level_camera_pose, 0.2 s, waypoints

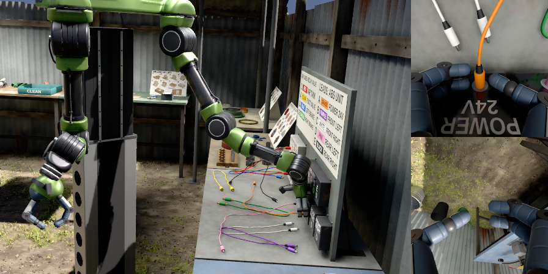R -417 572 1148, 13 97 -23, 87 0 49, 24, tips 0 -21 130, 12 20 130, -12 20 130. L 424 711 1640, 16 99 -2, 15 0 99, 24, tips 0 21 129, 12 -20 130, -12 -20 131. Base. Camera 766, 1 24 97, 100 -5 0
R396643537513597477587500549024t500500500i500500500m500500500 L606678660516599498515500599024t500500500i500500500m500500500 B500500500

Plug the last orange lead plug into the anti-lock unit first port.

Rt500499500 L601674661517599497517500599025t500501499i500499500
